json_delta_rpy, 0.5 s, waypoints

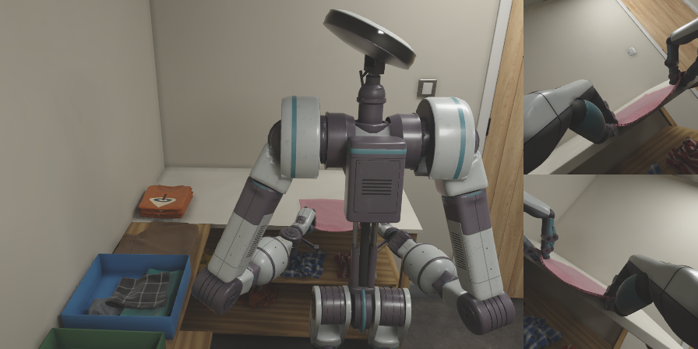R 527 -109 817, 73 24 -64, 61 20 77, 0, tips 22 47 154, 31 65 156, 5 59 153. L 525 112 817, 73 -23 -64, -61 20 -77, 0, tips 22 -45 154, 30 -62 155, 8 -65 156. Base. Camera -1224 227 1815, 91 5 -41, 5 -100 0

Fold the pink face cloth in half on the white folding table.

{"right": {"position": {"x": -14.4, "y": -0.6, "z": 14.4}, "rotation": {"roll": -0.4, "pitch": 1.5, "yaw": 0.3}, "thumb": {"thumb_x": 4.0, "thumb_y": 37.5, "thumb_z": -16.7}, "index": {"index_x": -2.7, "index_y": -26.7, "index_z": -12.4}, "middle": {"middle_x": 2.1, "middle_y": -8.7, "middle_z": -4.9}}, "left": {"position": {"x": -14.3, "y": -0.2, "z": 16.3}, "rotation": {"roll": 0.1, "pitch": 1.4, "yaw": -0.3}, "thumb": {"thumb_x": 3.5, "thumb_y": -36.0, "thumb_z": -15.6}, "index": {"index_x": -1.9, "index_y": 23.3, "index_z": -11.2}, "middle": {"middle_x": -1.0, "middle_y": 13.5, "middle_z": -7.3}}, "base": {"forward": 0.1, "left": 0.0, "turn_left": 0.0}}
